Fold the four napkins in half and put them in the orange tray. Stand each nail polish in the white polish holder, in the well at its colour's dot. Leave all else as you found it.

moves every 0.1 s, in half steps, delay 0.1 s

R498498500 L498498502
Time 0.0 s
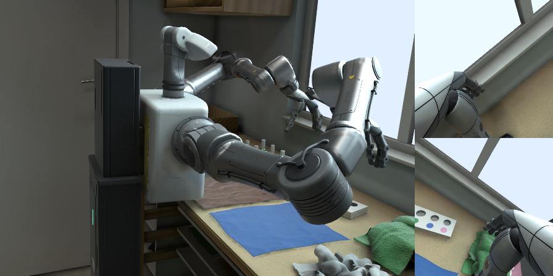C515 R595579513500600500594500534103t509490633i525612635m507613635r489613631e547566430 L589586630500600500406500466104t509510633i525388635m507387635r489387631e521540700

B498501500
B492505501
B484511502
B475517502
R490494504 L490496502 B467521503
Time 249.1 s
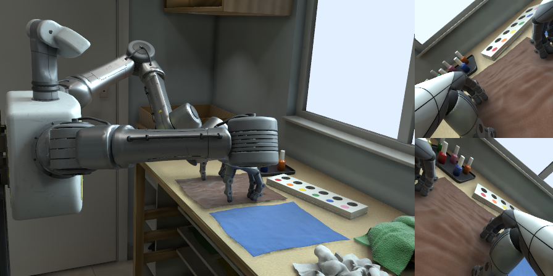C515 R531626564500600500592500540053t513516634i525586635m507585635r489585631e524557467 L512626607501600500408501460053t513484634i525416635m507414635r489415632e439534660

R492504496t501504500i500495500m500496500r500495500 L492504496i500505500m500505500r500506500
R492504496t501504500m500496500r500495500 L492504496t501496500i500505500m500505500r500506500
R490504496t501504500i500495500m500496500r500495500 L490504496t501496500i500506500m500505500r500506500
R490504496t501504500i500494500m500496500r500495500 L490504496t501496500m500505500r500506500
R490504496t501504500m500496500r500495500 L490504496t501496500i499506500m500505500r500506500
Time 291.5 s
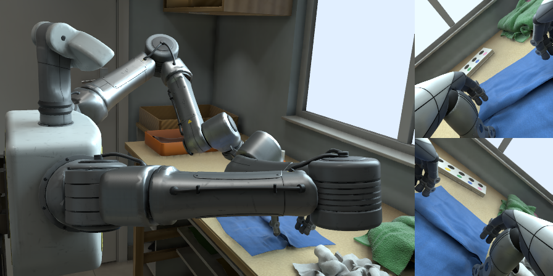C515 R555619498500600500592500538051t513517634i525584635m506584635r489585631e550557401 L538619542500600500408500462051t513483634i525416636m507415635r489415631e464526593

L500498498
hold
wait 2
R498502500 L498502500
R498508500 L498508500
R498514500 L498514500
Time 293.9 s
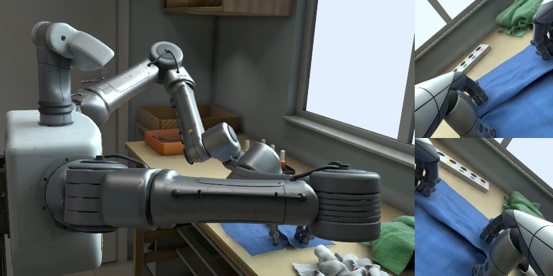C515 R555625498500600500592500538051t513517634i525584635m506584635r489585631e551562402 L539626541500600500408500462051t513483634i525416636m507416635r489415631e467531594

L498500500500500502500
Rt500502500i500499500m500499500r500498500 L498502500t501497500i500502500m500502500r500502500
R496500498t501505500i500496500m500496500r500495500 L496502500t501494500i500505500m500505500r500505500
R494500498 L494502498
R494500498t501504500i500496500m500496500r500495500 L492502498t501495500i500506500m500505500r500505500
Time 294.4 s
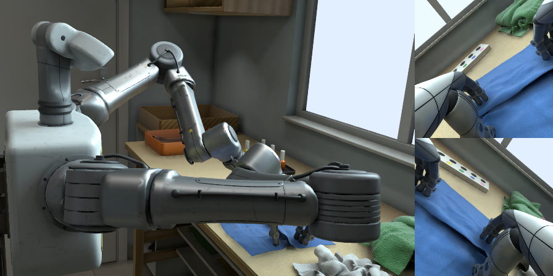C515 R554626498500600500592500538046t514520634i525582635m506582635r489582631e551562402 L539626542500600501408500462046t514480634i525417636m507418635r489418631e467531594

R494500498t500503500i500496500m500496500r500495500 L492502496t501496500i500506500m500505500r500505500
R492500496t500503500m500496500r500495500 L490502496t501496500i500506500m500505500r500505500
R492502496t500503500i500496500m500496500r500495500 L490504496t501496500i499506500m500505500r500505500
R492500498t500503500i500496500m500496500r500495500 L490504498t501496500i499507500m500505500r500505500
R492500498m500496500r500495500 L490504498t501496500i499503499m500505500r500505500
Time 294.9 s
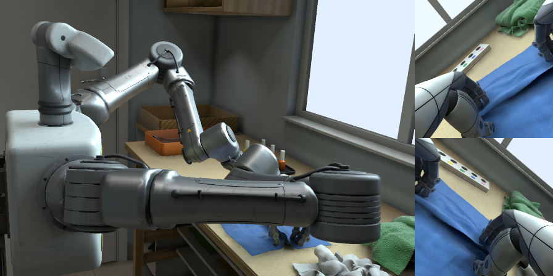C515 R553626498500600500592500538037t514525634i525578635m506578635r489576631e551562401 L537625541500600501408500462035t515474634i525421636m507425635r489425631e467531594

R492502498t500502500i500496500m500496500r500495500 L490504498t501496500i500502499m500505500r500505500
R492500498t500502500i500496500m500496500r500495500 L490504496t501496500m500505500r500505500
R492500498t500502500m500496500r500495500 L492504496t501496500m500505500r500505500
R492502498t500502500i500496500m500496500r500495500 L492504496m500505500r500505500
R494502496t500503500i500496500m501496500r500495500 L492502496t501497500m500505500r500505500
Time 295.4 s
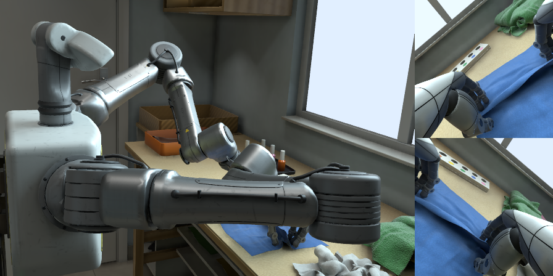C515 R552626497500600500592500538027t515528634i525573635m506571635r489567631e551562401 L536626540500600501408500462024t516468634i525423635m507432635r489433631e467531594

R492500496t500503501m500496500r500495500 L490502496t501497500m500505500r500505500
R492502496i500494500m500496500r500495500 Lt500497500m500505500r500505500
R492502496t500503501i500494500m500496501r500495500 L490504496t500497500m500506500r500505500
R492502496t501504500i500494500m500496500r500495500 Lt500497500m500506500r500505500
R492502498t501505500i500493499m500495500r500495500 L490502496t500497500i500499500m500501500r500505500
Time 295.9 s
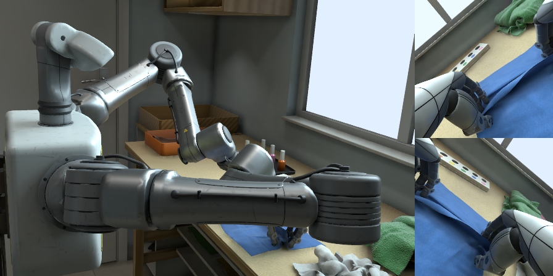C515 R551625497500600500592500538018t516533634i525569636m506566635r489560632e551562401 L535626540500600501408500462017t516463634i525424635m507437636r489440631e467531594

R492502498t501505500i500493499m500494499r500494500 L490504496t500497500r500505500
R492502496t501505500i500493499m500495500r500494500 L490502496498500500500t500497500r500505500
R492500496t501504500i500495500m500495500 L492502498t500497500r500504500
R494500498t501504500i500495500m500496500 L492502498t500497500
Rt501504500i500495500m500495500 Lt500497500
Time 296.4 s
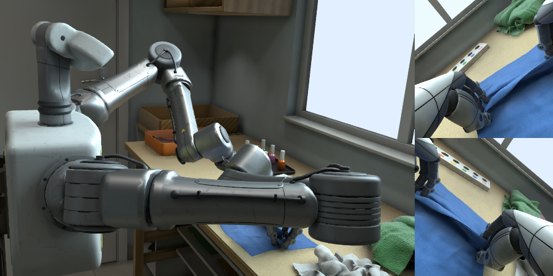C515 R549626496500600500592500538003t517540634i525561635m506559635r489552632e551562401 L533626539500600500408500462012t517459634i525423635m507438635r489447632e466531595

R496502500t501504500i500494500m500495500 Lt501497500
Rt501505500i499494499m500494499 L496504500t501497500
Rt501507499i499493498m500499499 Lt501496500
R498502498t501508498m500497498
Rt502516495i498490497m499494497 L498502500t501495500
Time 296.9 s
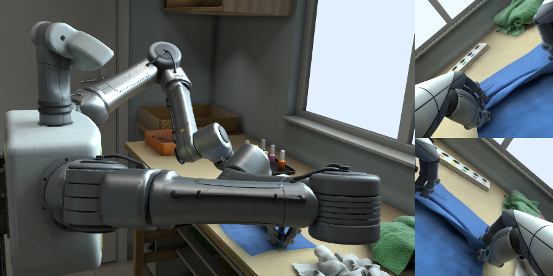C515 R549625496500600500592500538000t517541636i526556636m507556636r489551632e551562401 L533626539500600500408500462009t517456635i525423635m507438636r489448632e466531595

Rt503522491i496487495m499491496 Lt501495500
Rt503524490i496486494m499490496 Lt501492497i500504500m500503499r500488500
Rt503524490 Lt502484494i499509499m499506498
Rt503523491 Lt502479490i499512497m499508497r500491500
Rt503523491 Lt502483492
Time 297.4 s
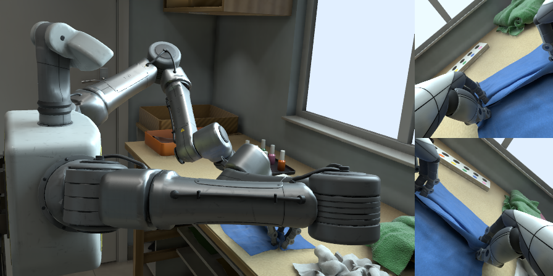C515 R549625496500600500592500538000t517542635i527555636m506555636r489551632e551562401 L533626539500600500408500462000t519449633i525428635m506439635r489438632e466531595

Rt503523491 Lt501485493
Rt503523491i495487495 Lt501486494
R500500500t503523491 Lt501486494
R500494500t503523491 L498494500t501486494
R498486500t503523491 L498486500t501486493i499504499
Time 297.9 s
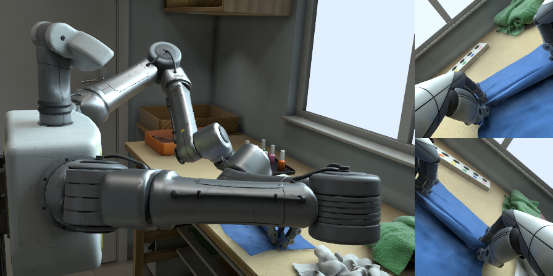C515 R549625496500600500592500538000t517542635i525556636m506555636r489551632e551562401 L533626539500600500408500462000t519447633i524431633m506439635r489437632e466531595

R498476498t503523491i497486494 L498476500t501486493
R498470498t503523491 L496468500t501486494
R498464500t503523491 L496464500t501486494
R498462500t503523491 L498462500502500500500t501486494i500504499
R498460500t503523491 L500460500t501487494
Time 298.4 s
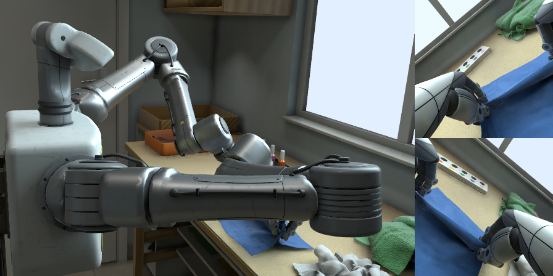C515 R549619496500600500592500538000t517542635i526556636m506554636r489551632e550559400 L532619539500600500408500462000t519446632i524431634m506438636r489437632e463528595

R498460498t503523491 L498460500t501487494e486472492
R498460498t503523491 L498460500t501487494e484470492
R498460500500502500500t503523491 L498460500t501487494e484474494
R498460500t503523491 L498460498t501487494e484478498
R500460500t503523491 L498460500t501487494e484478496
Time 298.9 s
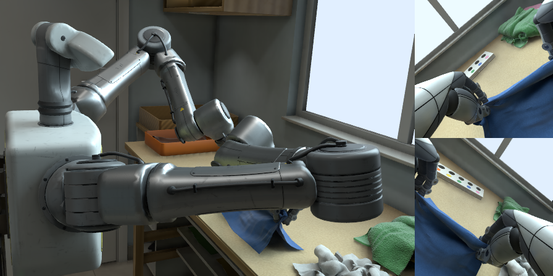C515 R549608496500600500593500537000t517542635i526556636m506554636r489551632e549551400 L532608539500600500408500462000t519446632i524431634m506438636r489437632e458519593

R498462500t503523491 L498460500t501487494e484476494
R498460500t503523491 L498460500t501487494e484478494
R498460498t503523491 L498460500t501487494e486480494
R498460500t503523491 L498460500t501487494e486480494
R498460500t503523491 L498460500t501487494e486480494
